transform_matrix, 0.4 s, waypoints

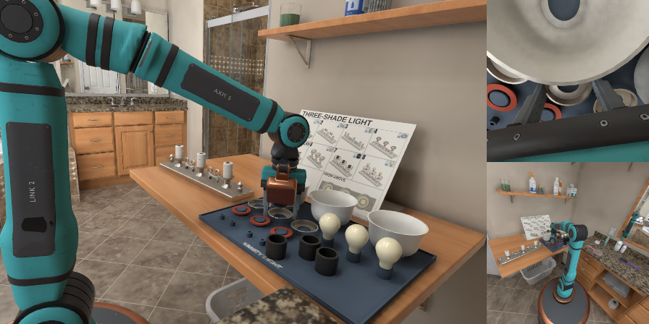R 596 38 825, 0 0 -100, 90 -43 0, 66. Base. Camera 299 -630 1156, 26 93 -26, 96 -26 5
matrix: 0.433 0.901 -0.004 0.596 0.901 -0.433 -0.001 0.038 -0.002 -0.003 -1.000 0.825; gripper: 0.066
base: 0.000 0.000 0.000

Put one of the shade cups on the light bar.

matrix: 0.425 0.905 -0.003 0.590 0.905 -0.425 -0.001 0.041 -0.002 -0.002 -1.000 0.908; gripper: 0.056
